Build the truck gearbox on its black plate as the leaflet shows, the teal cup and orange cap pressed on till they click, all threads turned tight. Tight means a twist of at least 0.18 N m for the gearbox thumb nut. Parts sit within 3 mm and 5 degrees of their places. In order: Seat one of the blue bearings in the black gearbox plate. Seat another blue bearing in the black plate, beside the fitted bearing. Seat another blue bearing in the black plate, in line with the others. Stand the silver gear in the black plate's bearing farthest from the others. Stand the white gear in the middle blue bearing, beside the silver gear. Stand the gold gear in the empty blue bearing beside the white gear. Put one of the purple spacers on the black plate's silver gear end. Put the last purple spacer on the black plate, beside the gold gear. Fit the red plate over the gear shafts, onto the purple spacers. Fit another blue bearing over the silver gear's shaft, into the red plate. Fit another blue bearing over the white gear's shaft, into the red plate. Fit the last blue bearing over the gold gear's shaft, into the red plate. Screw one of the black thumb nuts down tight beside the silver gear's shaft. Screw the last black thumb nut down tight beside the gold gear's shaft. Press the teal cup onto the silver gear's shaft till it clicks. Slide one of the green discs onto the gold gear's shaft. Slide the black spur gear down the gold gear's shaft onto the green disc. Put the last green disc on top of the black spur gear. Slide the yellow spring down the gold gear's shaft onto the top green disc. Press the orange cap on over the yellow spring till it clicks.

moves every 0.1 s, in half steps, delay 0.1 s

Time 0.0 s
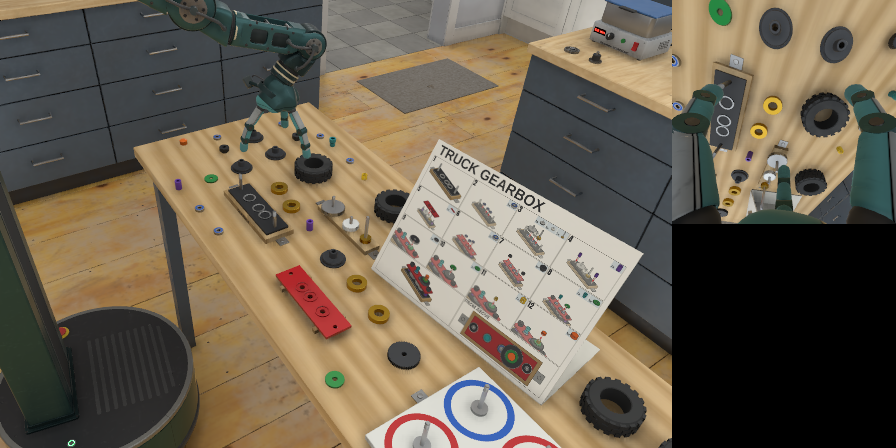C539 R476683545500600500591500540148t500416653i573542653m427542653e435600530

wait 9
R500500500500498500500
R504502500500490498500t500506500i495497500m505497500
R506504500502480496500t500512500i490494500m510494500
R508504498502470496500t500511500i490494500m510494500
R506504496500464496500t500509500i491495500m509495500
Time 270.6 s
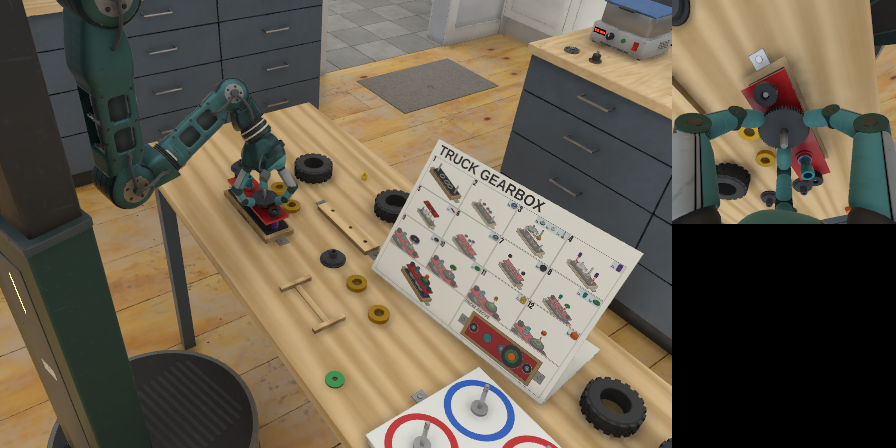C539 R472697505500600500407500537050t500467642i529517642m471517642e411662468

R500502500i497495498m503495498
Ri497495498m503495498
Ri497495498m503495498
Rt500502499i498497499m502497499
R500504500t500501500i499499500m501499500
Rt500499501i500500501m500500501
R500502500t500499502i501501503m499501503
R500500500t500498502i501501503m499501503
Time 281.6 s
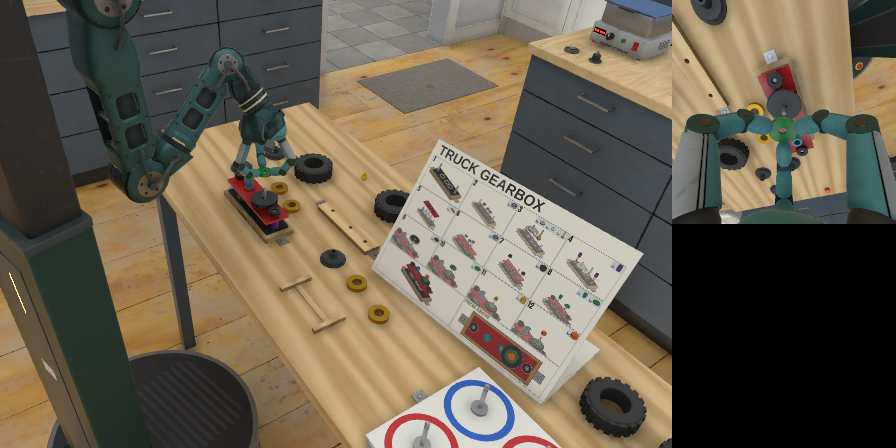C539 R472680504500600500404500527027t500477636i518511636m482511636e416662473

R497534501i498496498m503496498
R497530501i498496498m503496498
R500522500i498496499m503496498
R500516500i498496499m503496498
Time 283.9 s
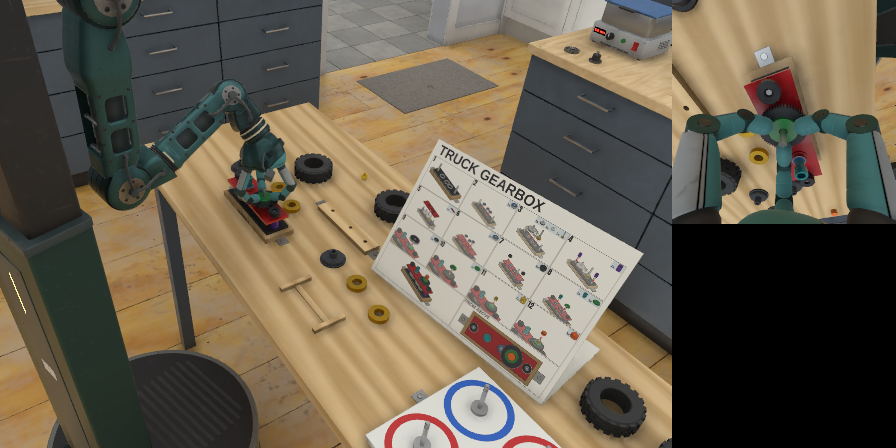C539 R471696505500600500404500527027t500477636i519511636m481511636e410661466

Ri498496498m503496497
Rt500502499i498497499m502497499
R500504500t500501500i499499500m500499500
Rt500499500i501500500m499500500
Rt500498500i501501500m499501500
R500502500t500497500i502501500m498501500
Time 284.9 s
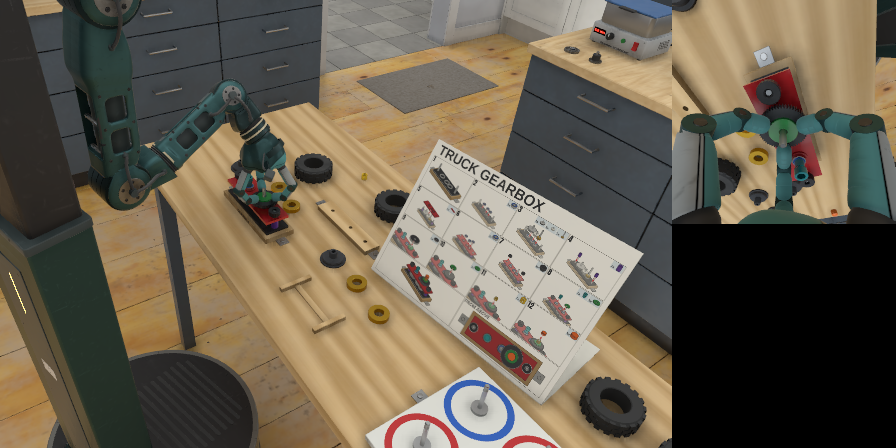C539 R471696505500600500404500527036t500473636i522513636m478513636e410661467

R500452500
R503438504
R510434507500496500500i501500501
R522440518500492500500
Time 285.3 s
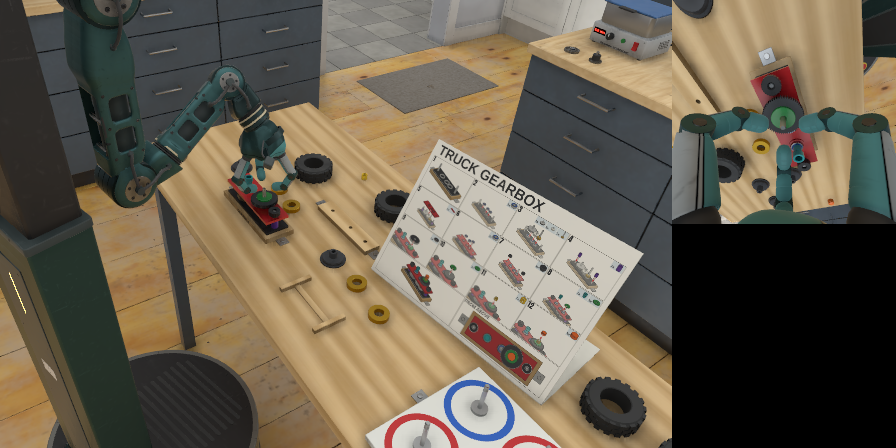C539 R471687505500600500404500527038t500472637i524514636m476514637e413662469

R542454535499486502500
R563470553499480502500
R578494563500476500500
R584512568500476500500
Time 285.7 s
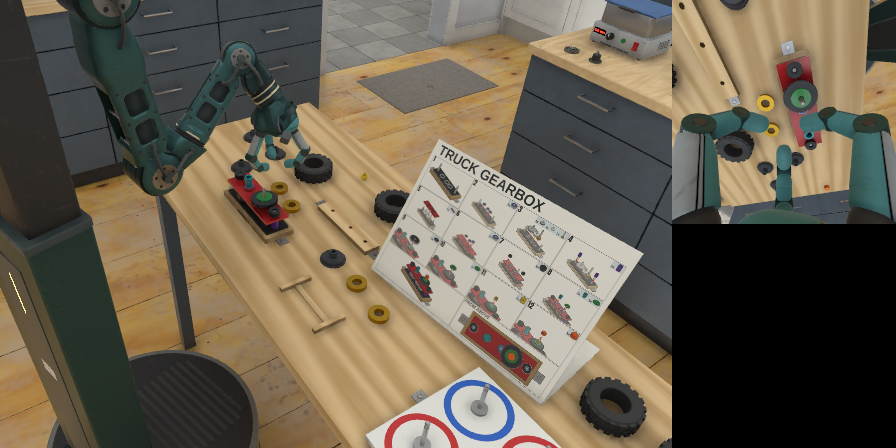C539 R481677513500600500401500516039t500472637i524514637m476514637e427660483

R583522570500476500500
R583526570501476498500
R582532567503476499500
R580536566503478499500
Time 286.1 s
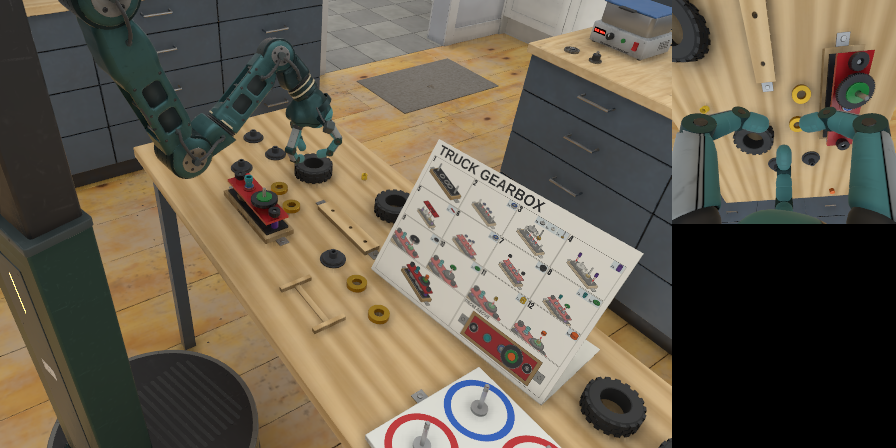C539 R499681527499600499400499499039t500472637i524514637m476514637e439656491

R580540566501478498500
R579544566501478498500
R577548565503478499500
R573550563504480497500
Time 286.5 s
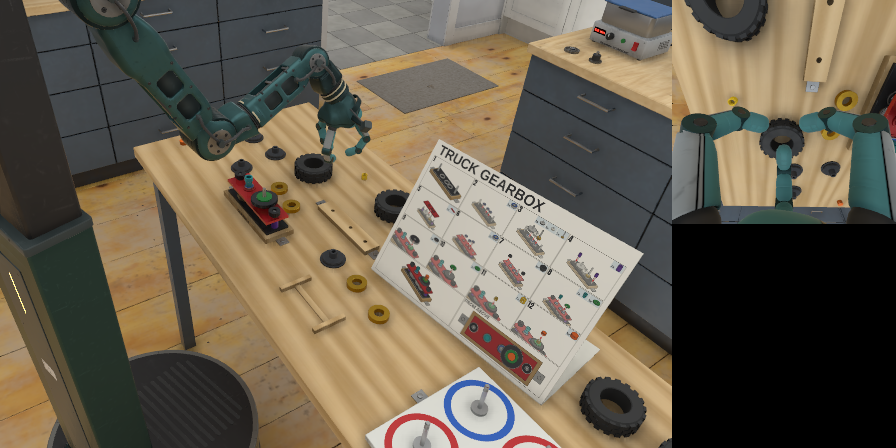C539 R513688539499600499401499485039t500472637i524514637m476514637e447651498

R565552556502484496500
R553550545502486496500
R536538530503490499500
R522524518503494499500
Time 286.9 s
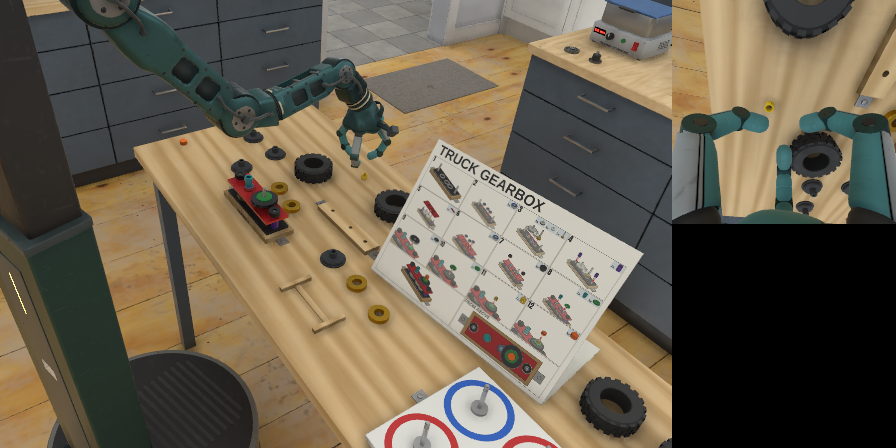C539 R528699551499600499404499472039t500472637i524514637m476514637e460640506

hold
R501504503
hold
hold
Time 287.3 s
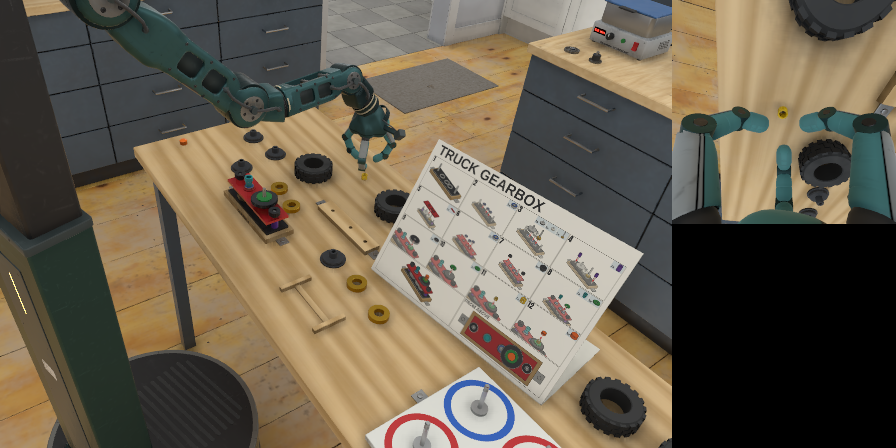C539 R530701553500600500405500470039t500472637i524514637m476514637e461639507

R500514500t500504500i496498500m504498500
R502530501t500505500i495497500
R502544501t500502499i497498498m503498498
R504550502t500508495i489494493m511494493
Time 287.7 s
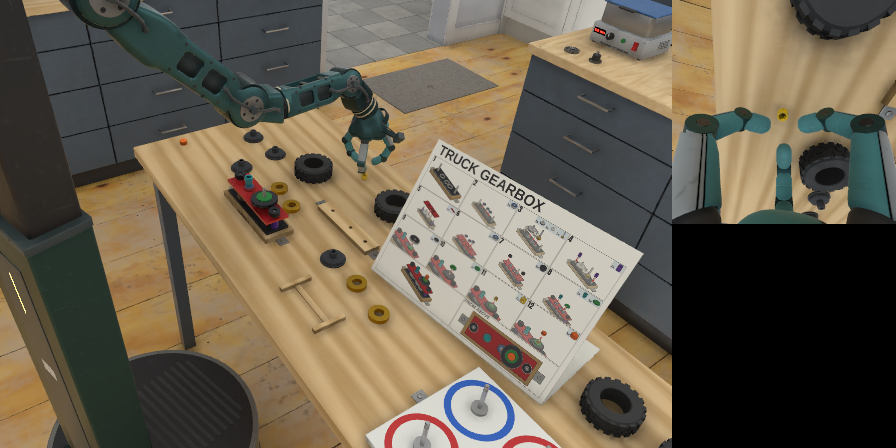C539 R530704553500600500405500470033t500476637i522512637m479512637e461638507

R502542501t500499499i498499499m502499499
R503524499t500504498i492496497m507496497
Rt500498503i504502504m496502504
R498502499i504502503
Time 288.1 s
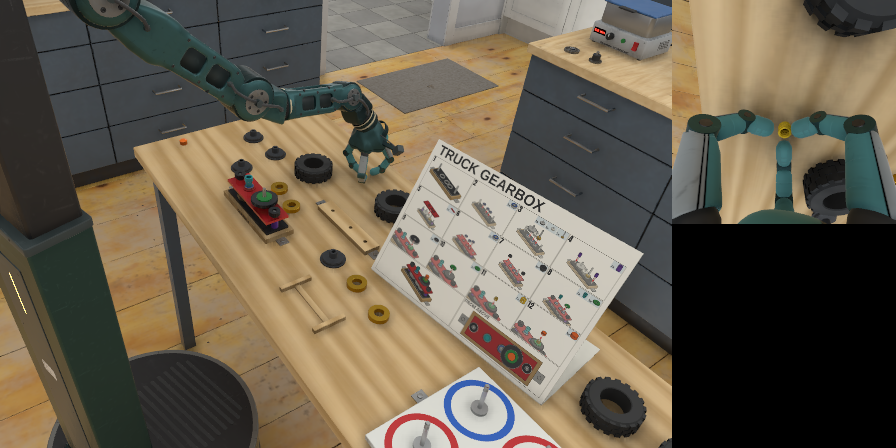C539 R530713553500600500405500470019t500479634i514508633m486508633e463636509

Rm495503503
hold
Rt500504500i498499500m502499500
Rt500506500i496498500m504498500
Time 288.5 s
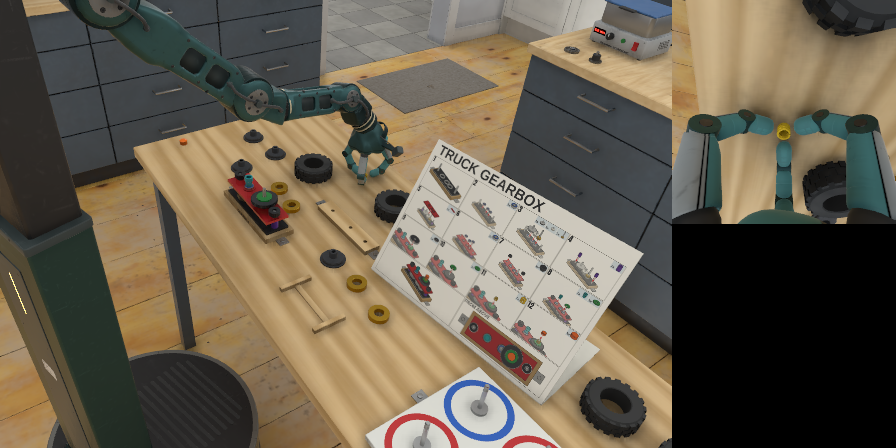C539 R530713553500600500405500470027t500478637i519511636m481511636e463636509

Ri496498500m504498500
Rt500504500i496498500m504498500
Rt500504500i496498500m504498500
Rt500504500i496498500m504498500
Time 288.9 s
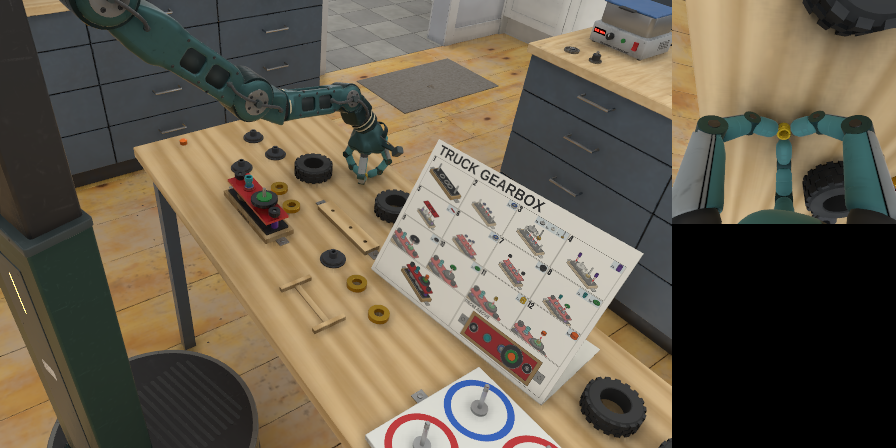C539 R530713553500600500405500470017t500484636i515509636m485509636e463636509

Rt500504500i496497500m504497500
Rt500500499i498499499m502499499
Rt500502497i496498496m504498496
Rt500504496i493496494m506496494
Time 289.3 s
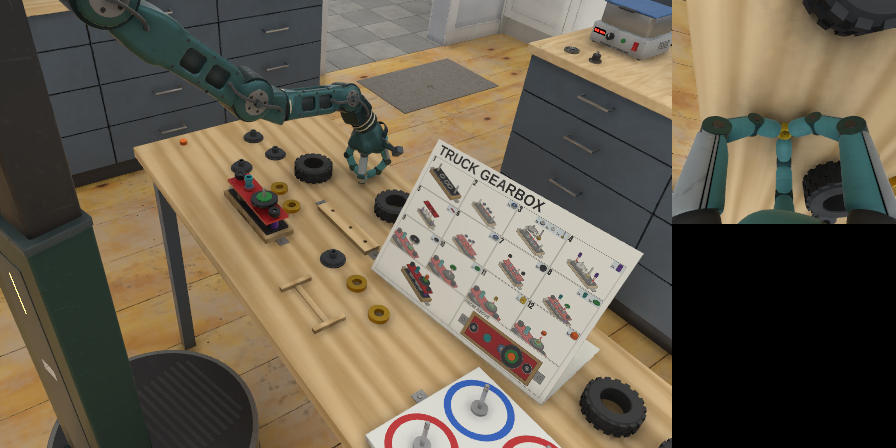C539 R530712553500600500405500470012t500486637i513507637m487507637e463636509

R500498500
R500488500
R498476499m505497497
R492466494500502500500
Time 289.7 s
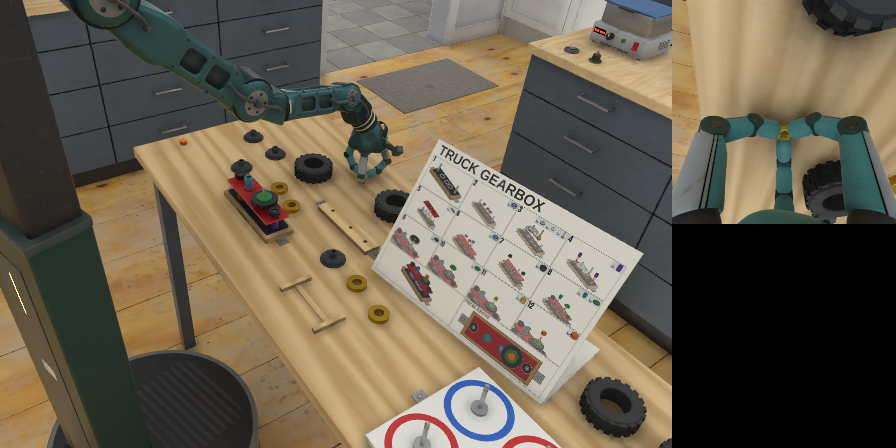C539 R530712553500600500405500470011t500487636i512507636m488507635e463636509

R483458485500504500500
R464458470500508500500
R448460457500512500500
R434460445500516500500
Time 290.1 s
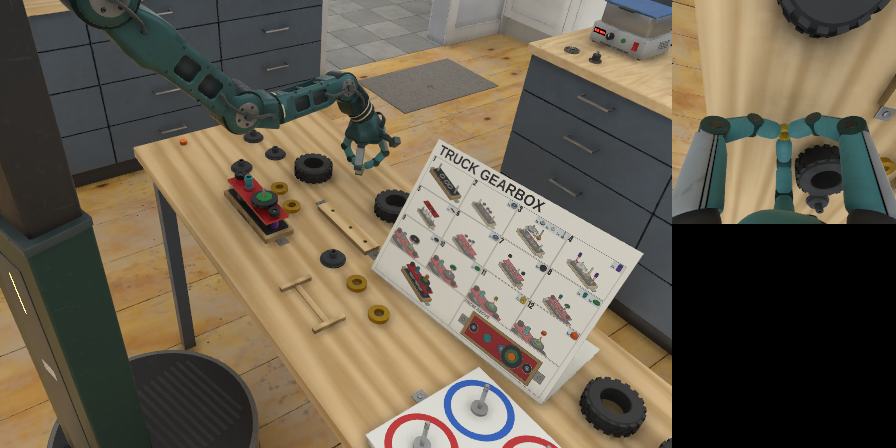C539 R526704550500600500404500473011t500487635i512507636m488507636e457643504

R426456439499518502500
R421458434497520501500
R421462434497520501500
R420466434499522502500
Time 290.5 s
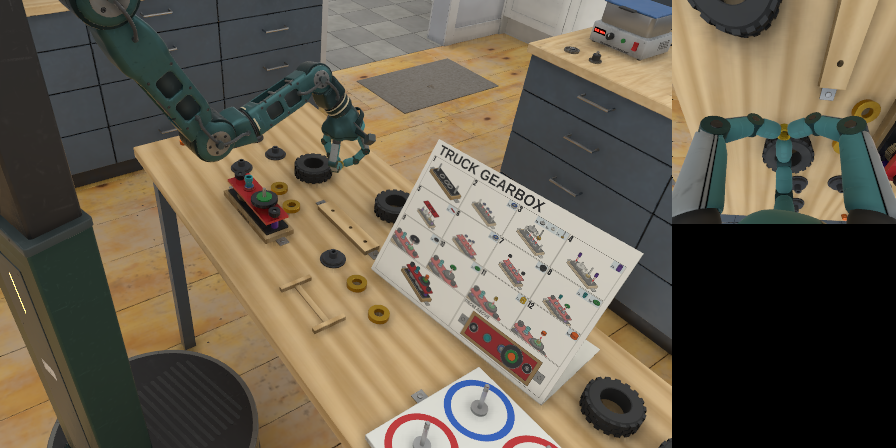C539 R510694536501600500401501487011t500487635i512507636m488507636e441655492

R420468434499522502500
R418472433499522502500
R418476433499522502500
R417480430499524502500
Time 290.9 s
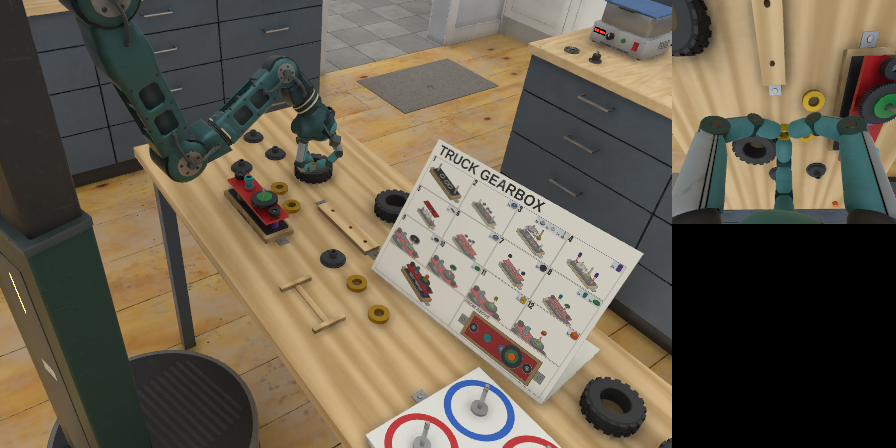C539 R495688524501600501400501500011t500487635i512507636m488507636e431659485

R419482431499524502500
R425486436499522502500
R435490446497520501500
R456494464497514501500
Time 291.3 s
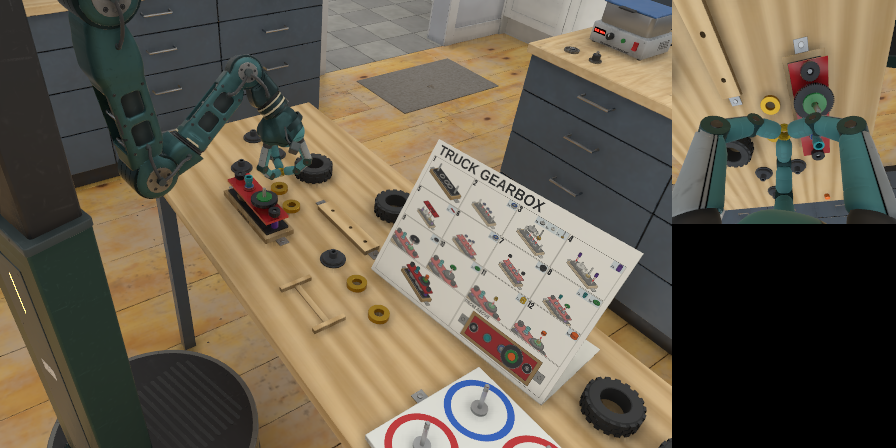C539 R479684510501600501401501516011t500487635i512507636m488507636e419662475

R475498478499508502500
R488500489499504502500
hold
R498498499
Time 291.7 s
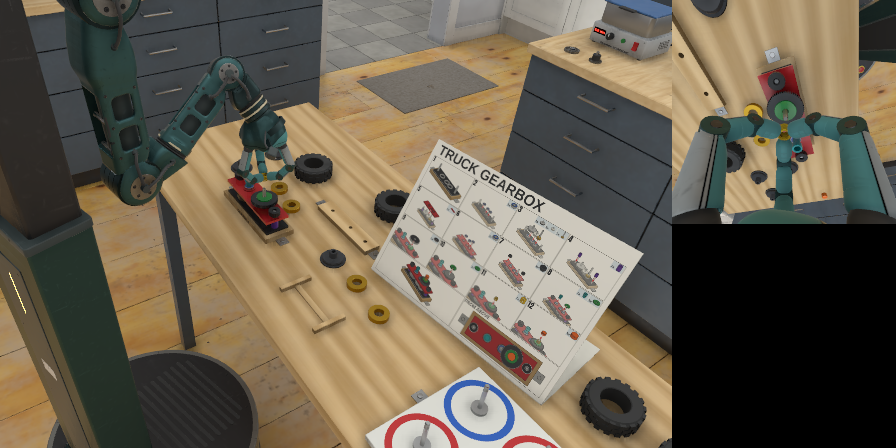C539 R472683504501600500403500523011t500487635i512507636m488507636e414662470

R500500500499500502500
R500500500
hold
hold
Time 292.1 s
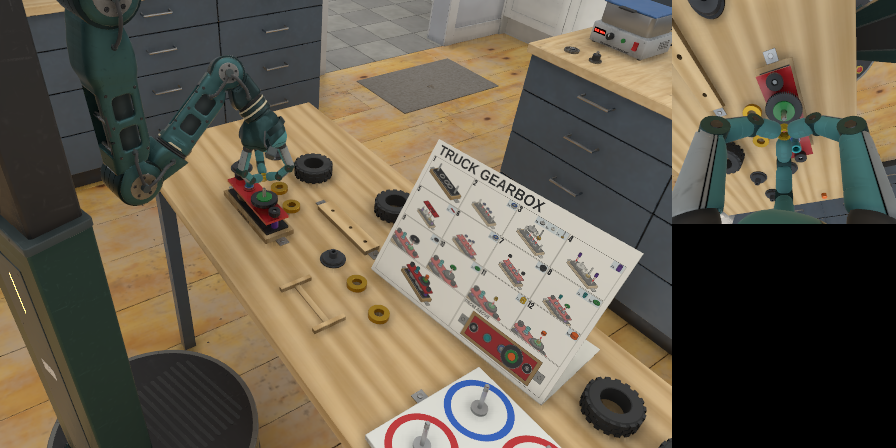C539 R472683504500600500403500523011t500487635i512507636m488507636e414662471

R500506500
R500512500
R500516500
R500516500
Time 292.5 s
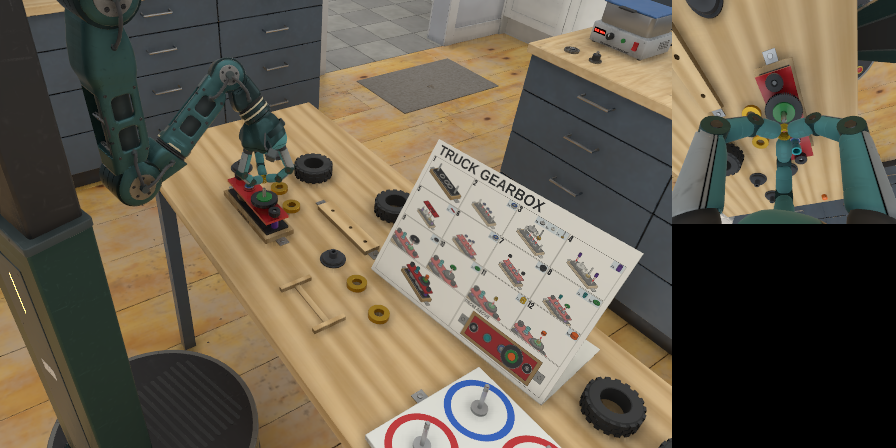C539 R472685504500600500403500523011t500487635i512507636m488507636e413662470

R500516500
R500512500501500498500
R500510500
R500510500
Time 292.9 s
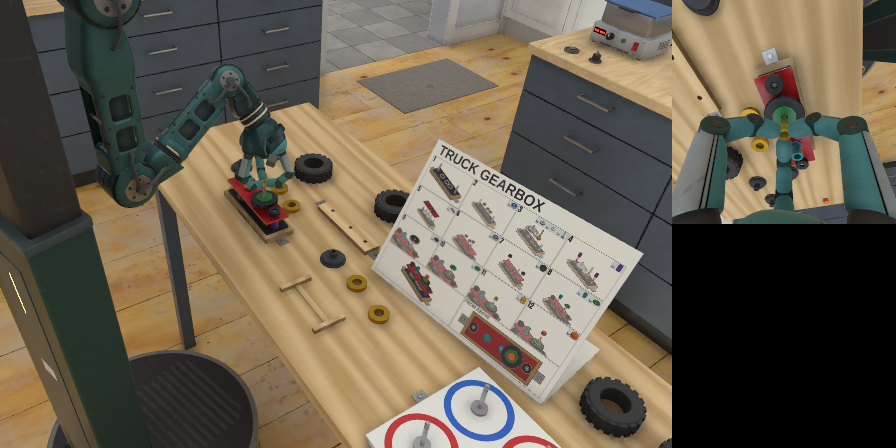C539 R472688504500600500403500523011t500487635i512507636m488507636e412662469

R500508500
R500506500
R500504500
Rt500503498i494495495m505496496
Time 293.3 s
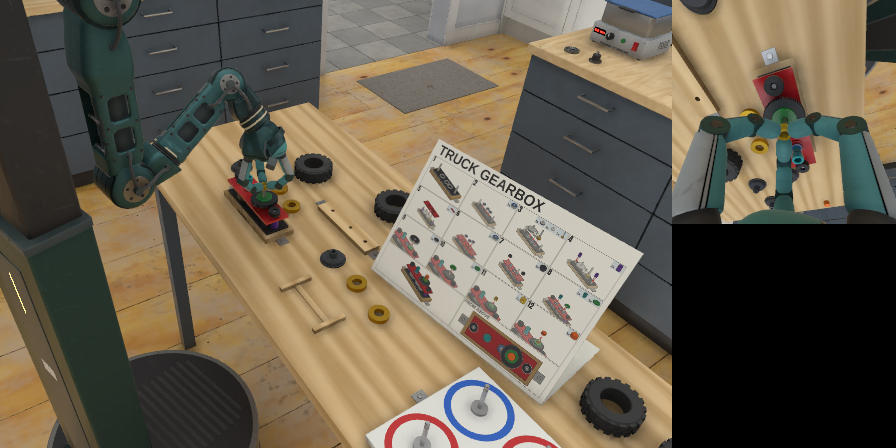C539 R472689504500600500403500523011t500487635i512507636m488507636e411662468

Ri494495495
Ri494495496m505496497
R500502500i495495496m505496497
R500512500i495495496m505496497
R500522500i495495495m505496496
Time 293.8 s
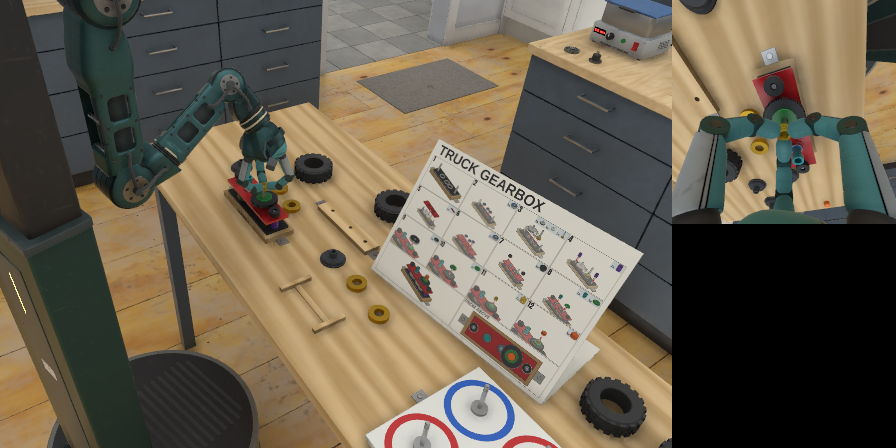C539 R472690504500600500403500523011t500487635i512507636m488507636e411662468

R500524500i495495495m505496496
R500518500i495495495m505496496
Ri495495496m505496497
Ri495495496m505496497
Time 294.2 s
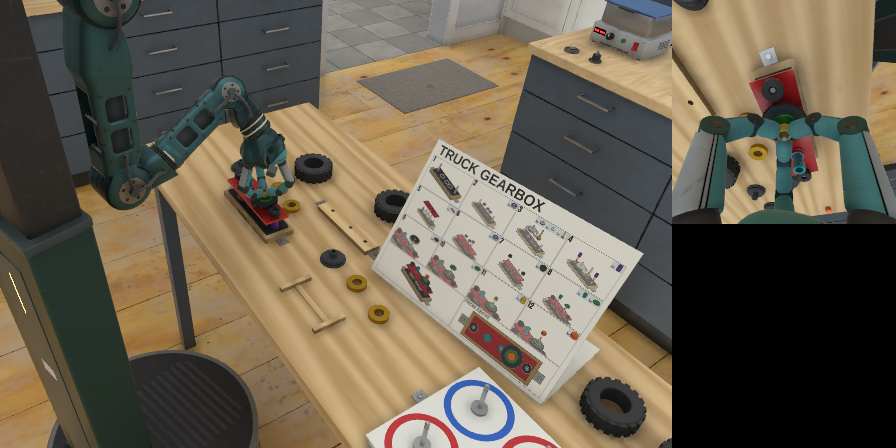C539 R472694504500600500403500523011t500487635i512507635m488507635e410661467

R500500500i495495496m505496497
Ri495495496m505496497
Rt500503499i496496497m504497498
R500502500t500501499i499499499m501499499
Rt500499500i501500500m499500500
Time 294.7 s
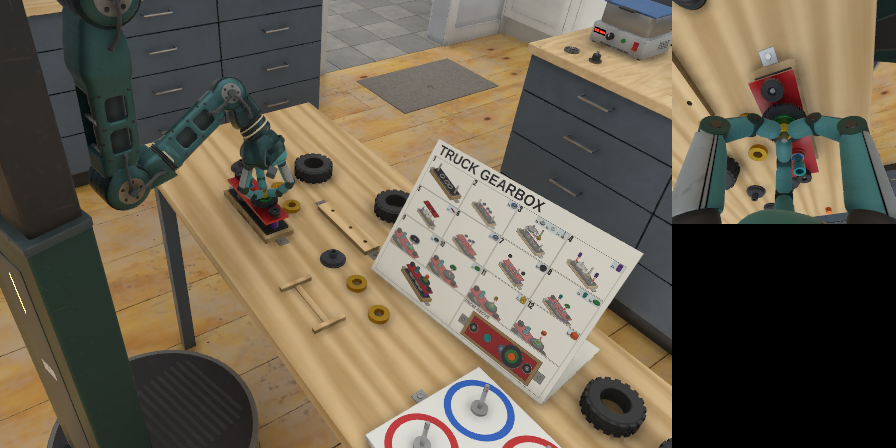C539 R472694504501600500403500523012t500486636i512507636m488507636e410661467

Rt500498500i501501500
R500500500t500498500i502501500m498501500
R500498500t500497500i502501500m498501500
R500494500t500494500i505503500m495503500
R500486500t500492500i506504500m493504500
R499472502t500494501
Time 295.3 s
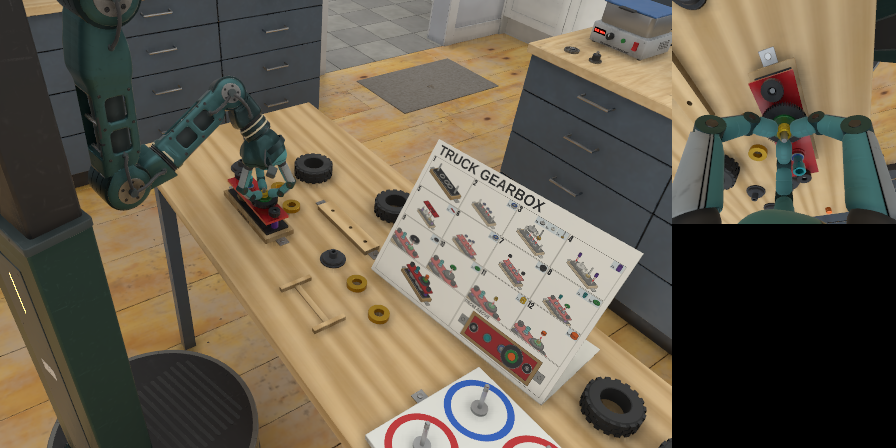C539 R472694504500600500403500523019t500482636i515509636m485509636e410661467

R498454504i503502501m496502501
R494442508500498500500
R478452529499492502500
R462468552499486502500
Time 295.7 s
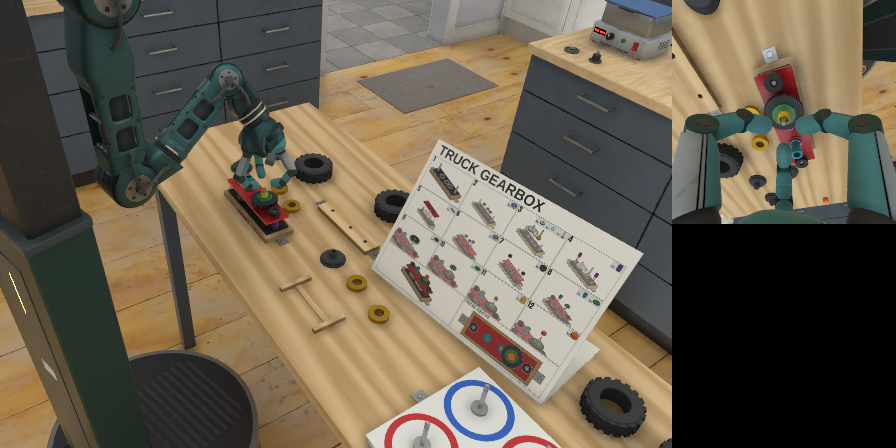C539 R471684506501600500403501522031t500476637i520512636m479512637e414662471

R443488574500480500500
R433500585500478500500
R429508589499478502500
R430510592501478503500
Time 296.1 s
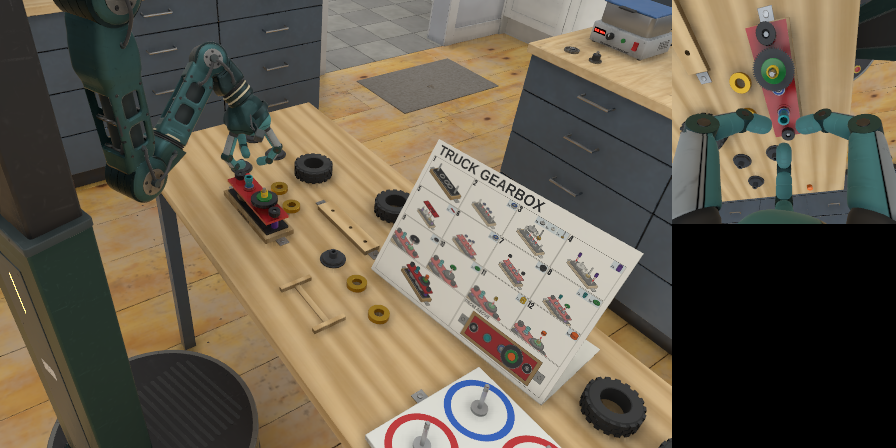C539 R459682521501600499400501508031t500476637i520512636m479512637e416662475

R432514593502480501500
R433518591502482501500
R431522590502486501500
R431524590501490503500
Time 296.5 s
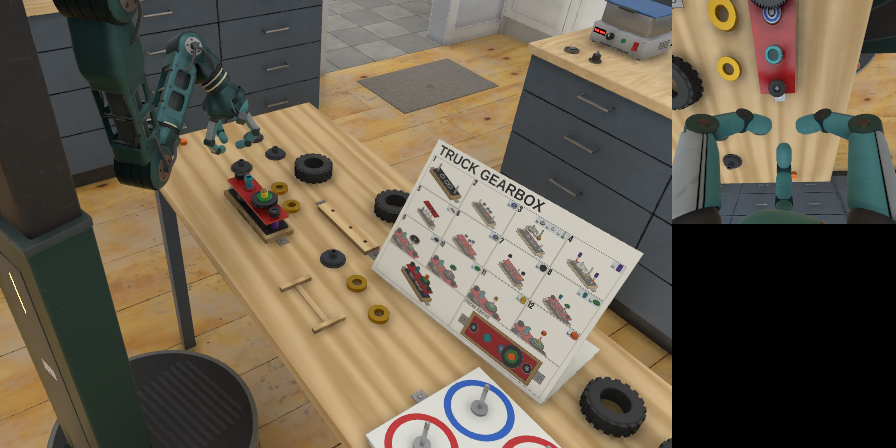C539 R446684537501600499400501496031t500476637i520512636m479512637e417661482

R431526590501494503500
R433526591502496501500
R433528589
R434532588502500501500
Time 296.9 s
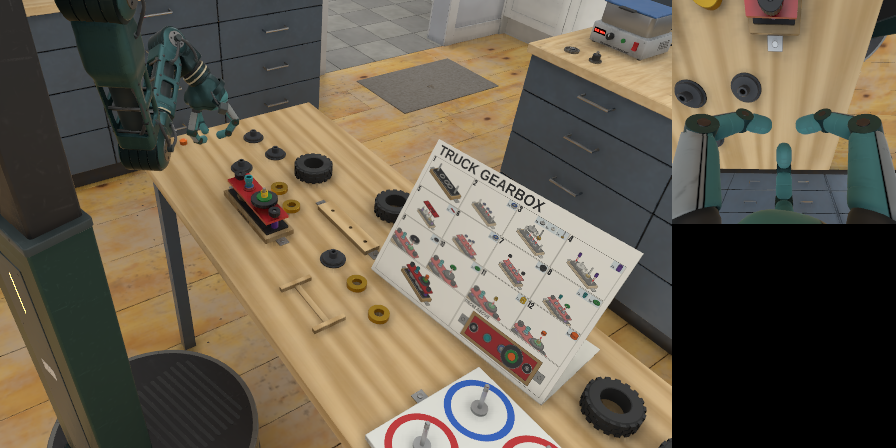C539 R432690556501600499400501491031t500476637i520512636m479512637e415659494

R434534588502502501500
R433534585502504501500
R438532581502506501500
R445530571
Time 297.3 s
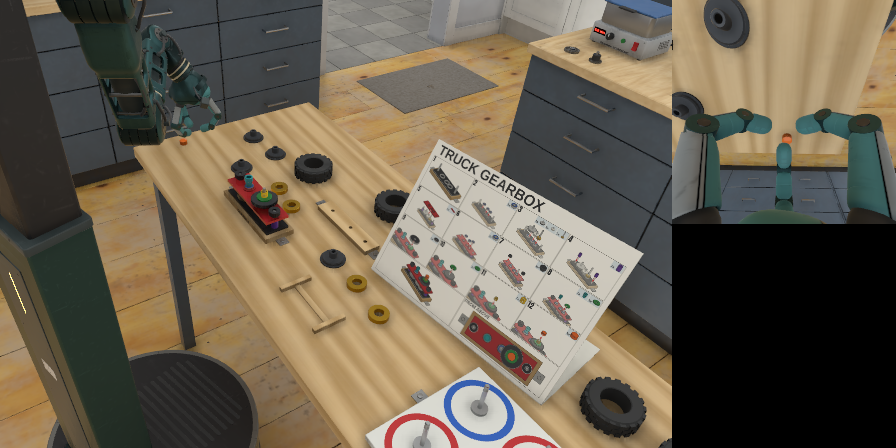C539 R417697576501600500400501492031t500476637i520512636m479512637e408651513

R462522552502504501500
R475514532
R488506514
hold
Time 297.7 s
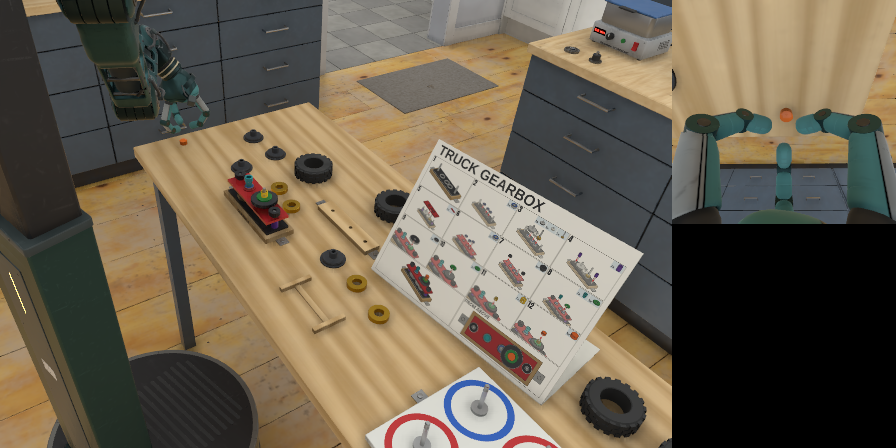C539 R409701586500600500400500495031t500476637i520512636m479512637e405646520

hold
hold
hold
hold
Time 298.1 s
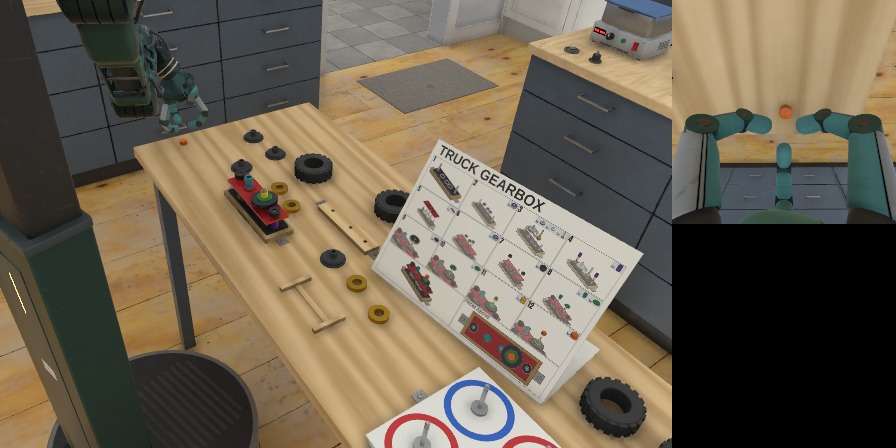C539 R409701586500600500400500495031t500476637i520512636m479512637e405646520

R503500499
hold
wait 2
R499514497
R497528496
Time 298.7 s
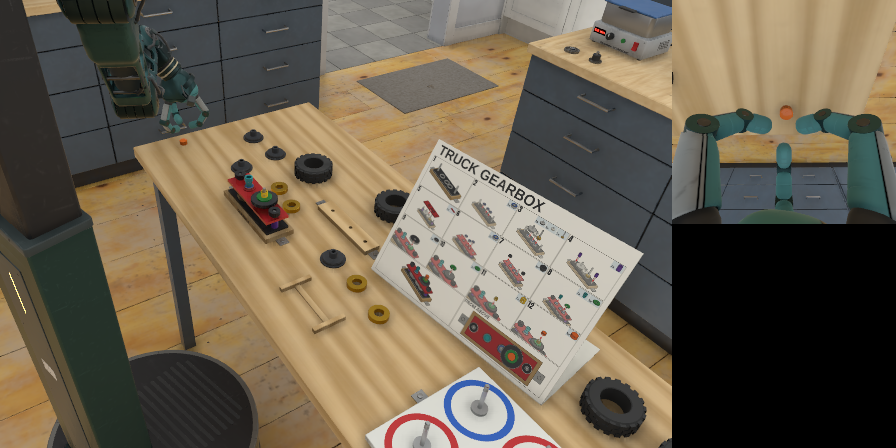C539 R410701586500600500400500495031t500476637i520512636m479512637e405646520

R497544496
R497548496
R499540497499502502500
R500524500
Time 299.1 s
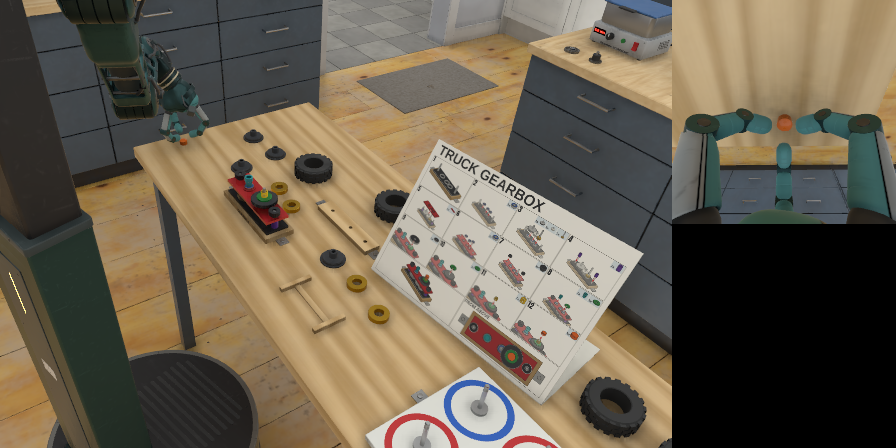C539 R409709585500600500400500495031t500476637i520512636m479512637e405646520

R501510503500500500500
R500502500
hold
hold
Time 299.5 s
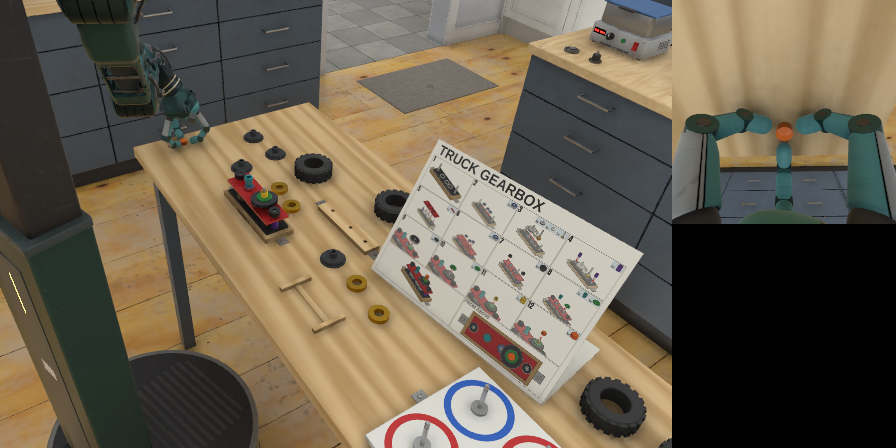C539 R409713585500600500400500495031t500476637i520512636m479512637e405645520

Rt500504500i498499500m503498500
Rt500507500i496498500m505497500
Ri496497500
Rt500504500i496497500m505497500
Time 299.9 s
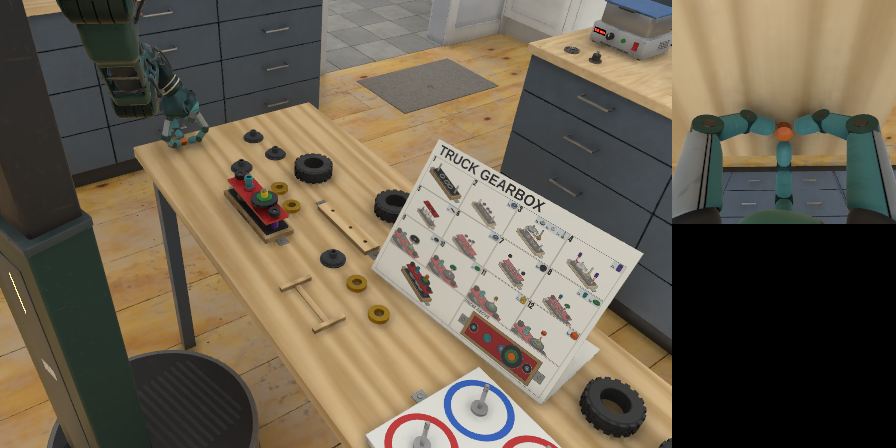C539 R409712585500600500400500495022t500482637i517510637m483510637e405646520

Rt500503500i496497500m505497500
Rt500503500i496497500m505497500
Rt500499500i496497500m500500499
Rt500501498i497498498m503498497
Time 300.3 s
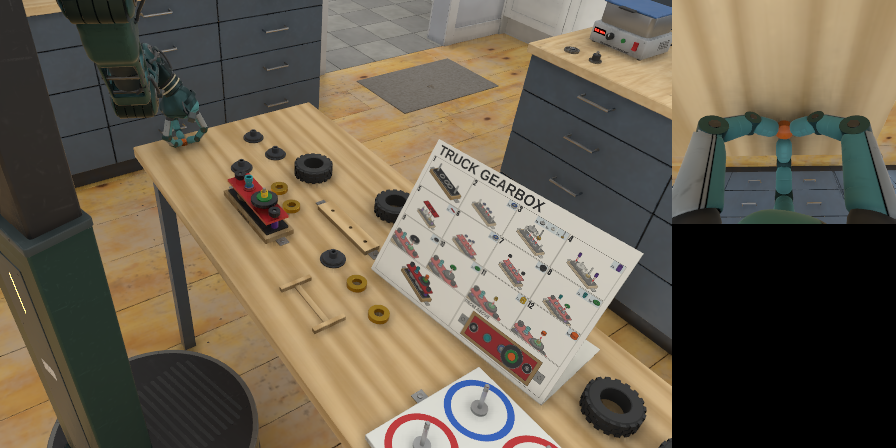C539 R409712585500600500400500495016t500484637i514508637m486508638e405646520

Rt500503497i496498496m505497496
hold
R500500500i497498498
R500490500
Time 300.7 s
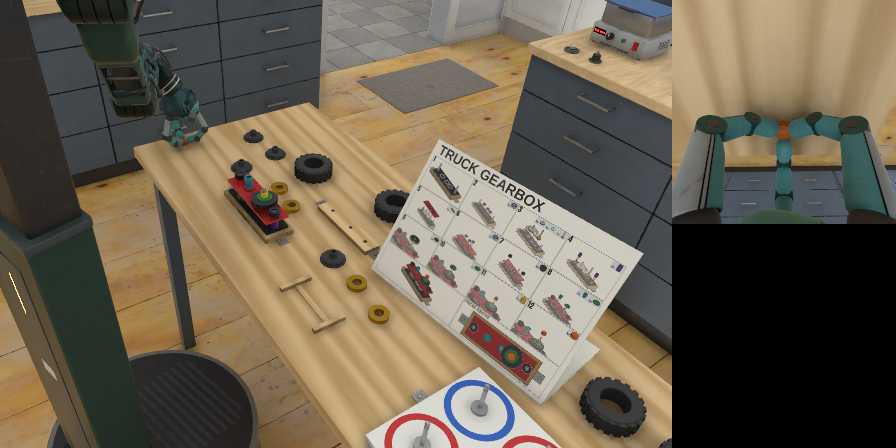C539 R409712585500600500400500495015t500484636i513508636m487508636e405646520

R502476496
R508464488m504497498
R518460478500498500500t500504498i496497497m504497498
R533462458500496500500t500505497i495497496m505497497
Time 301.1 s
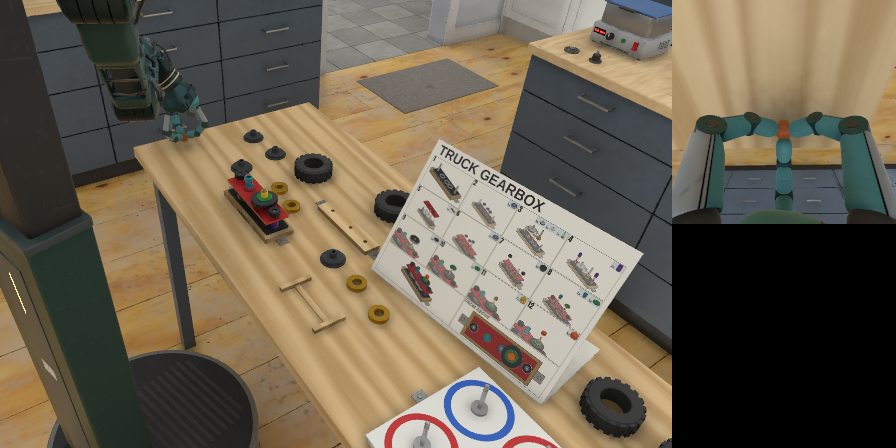C539 R411706583500600500400500495014t500484636i513508636m487507636e406648517

R546464441500494500500i494496496m505496497
R557464426498494499500t500506496i493496495m506496496
R562464419498494499500t500507496i493495495m507495496
R566464417i492495494m507495495
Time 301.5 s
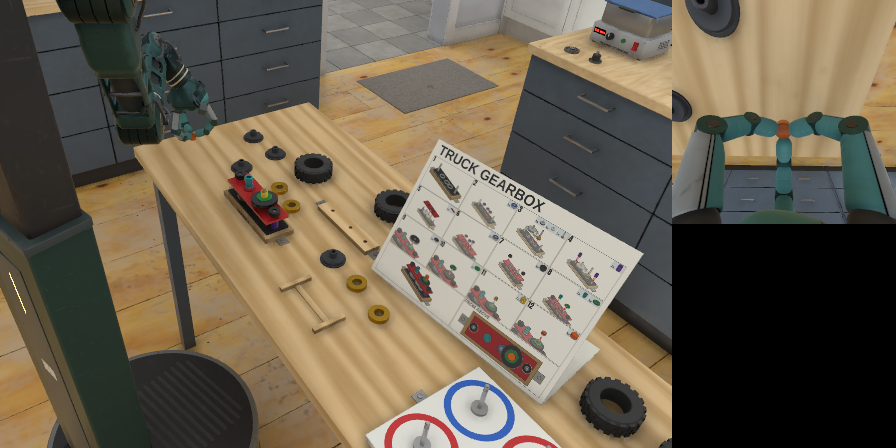C539 R420699571500600500400500491014t500484637i513508636m488507636e410654507

R566466417t500508495i491494493m507495495
R566468417i491494493m508494495
R567470415500502500500t500509494i490493492m508494494
R567472415500504500500t500510493i489493491m509494494
